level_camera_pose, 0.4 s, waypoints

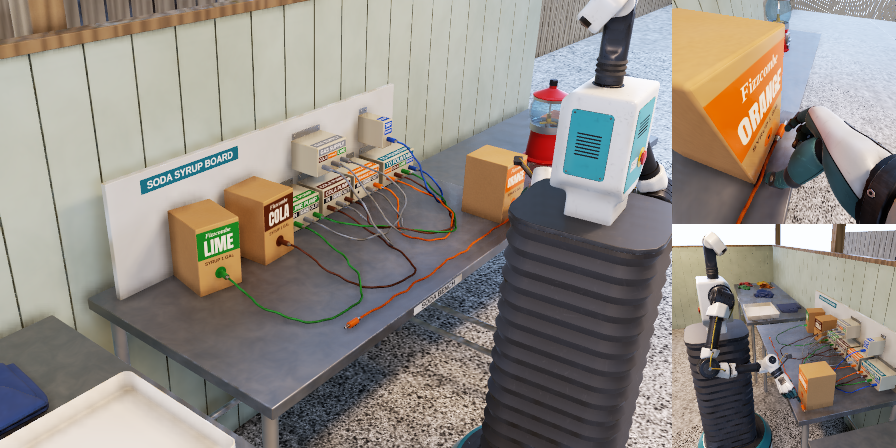R 596 1002 2167, -41 85 34, 64 0 77, 50, tips 15 2 124, 15 91 125, 6 44 74, -10 41 66, -21 39 60. Base. Camera 1053, 0 44 90, 100 -1 0
R649750792459585534564500577050t500500500i500500500m500500500r500500500l500500500 B500500500

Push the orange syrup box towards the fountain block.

R648750793460585535566500575050i500501500m500500499
